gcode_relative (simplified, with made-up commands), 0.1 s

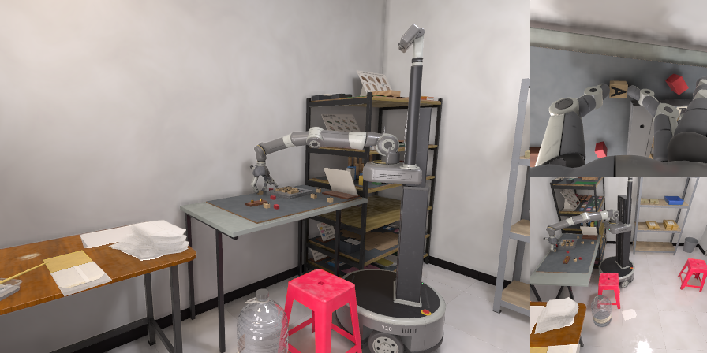R 849 -63 42, 10 -12 -99, -45 -89 6, 29, tips 0 -27 176, 30 124 157, 0 25 178, -30 125 157. Base. Camera 27 1887 491, 37 -91 -17, -93 -37 -1

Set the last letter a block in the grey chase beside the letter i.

G91 G1 X0.1 Y-0.2 Z1.9 A0.0 B0.0 C0.0 S13.7
M100 (index) 0.0 -1.7 1.2
